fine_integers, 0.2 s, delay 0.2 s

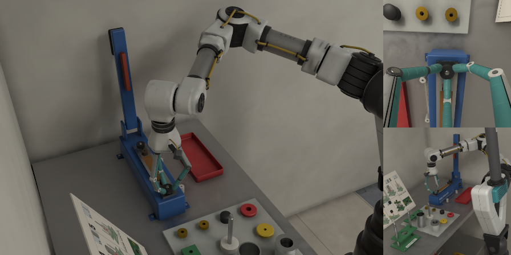R 608 -278 96, -1 0 -100, 88 -47 -1, 20, tips 0 -16 199, 14 9 199, -14 9 199. Base. Camera 916 564 918, -34 -75 -57, -91 42 -1
60839,-27836,9627,-26859,-16216,55,2024,0,-1616,19882,1373,911,19917,-1437,891,19907,0,0,0

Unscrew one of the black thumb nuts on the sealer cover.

60779,-27874,9746,-15605,-27179,14,511,0,437,19186,-969,-889,18773,1021,-699,18812,-2,3,1
